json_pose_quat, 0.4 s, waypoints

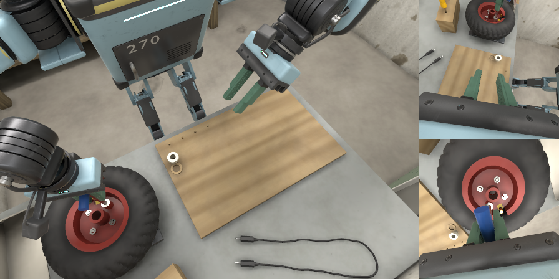R 428 -301 139, 0 1 -100, -30 -95 -1, 17. L 426 38 234, 0 -67 -74, -100 0 0, 30. Base. Camera 675 -144 620, -44 21 -87, 48 87 -3
{"right": {"position": [0.428, -0.301, 0.139], "rotation": [0.003, -0.988, 0.153, -0.001], "gripper": 0.017}, "left": {"position": [0.426, 0.038, 0.234], "rotation": [0.255, 0.660, -0.658, 0.257], "gripper": 0.030}, "base": [0.000, 0.000, 0.000]}

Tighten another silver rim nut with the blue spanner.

{"right": {"position": [0.428, -0.301, 0.158], "rotation": [-0.001, -0.990, 0.144, 0.000], "gripper": 0.000}}
